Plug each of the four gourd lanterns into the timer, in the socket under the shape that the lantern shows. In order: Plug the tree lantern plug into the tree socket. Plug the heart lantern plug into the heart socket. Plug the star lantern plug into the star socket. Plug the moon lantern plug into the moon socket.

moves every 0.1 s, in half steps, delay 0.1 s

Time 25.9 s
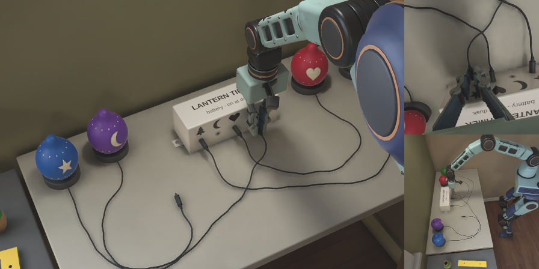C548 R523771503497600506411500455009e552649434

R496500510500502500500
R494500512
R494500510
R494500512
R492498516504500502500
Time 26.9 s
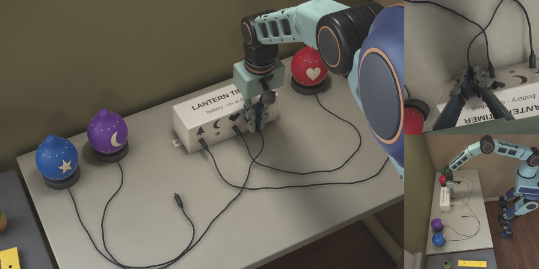C548 R522771506498600504411500455009e552654435

R481494540
hold
R483492536
hold
hold
R488496522508500504500
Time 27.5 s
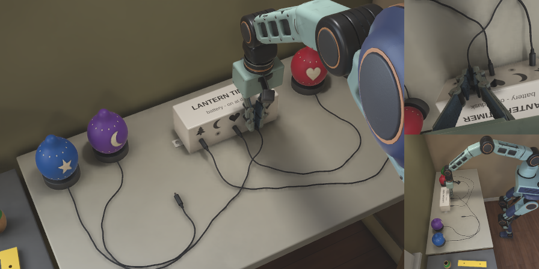C548 R521771507497600505411500455009e552655436

R494498512506500502500
R498498504504500502500
R500500500
R500500498
R500500500500500500500
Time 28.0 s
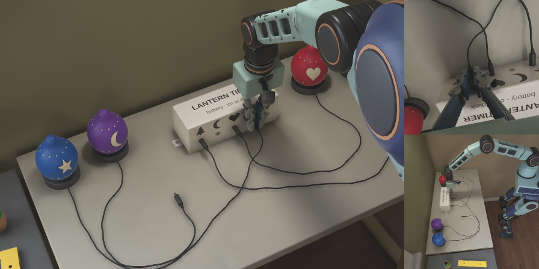C548 R521771507497600506411500455009e552652435

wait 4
R502500498
hold
R502500496
hold
hold
R502500496500500500522
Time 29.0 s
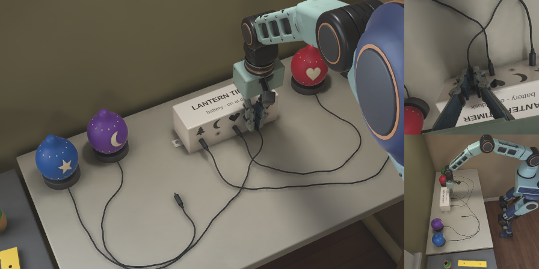C548 R521771507497600506411500455009e552652435

hold
hold
hold
hold
hold
